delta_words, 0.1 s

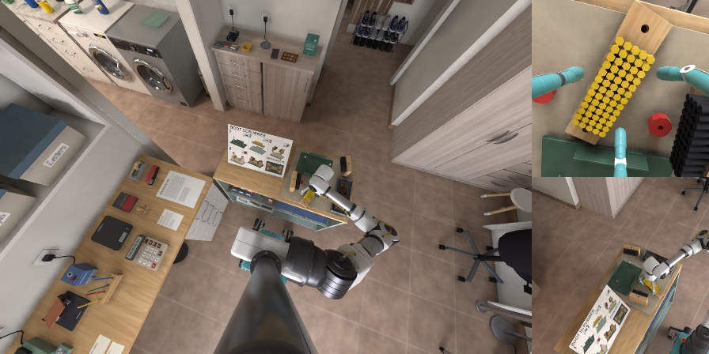R 289 1123 339, 0 100 0, -80 0 60, 96, tips 0 -54 199, 47 27 200, -47 27 199. Base. Camera 1185, 0 93 36, 100 0 0

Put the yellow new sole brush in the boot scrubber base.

R down 13 tipaway 0 open 1t500500500i500500500m500500500 B500500500
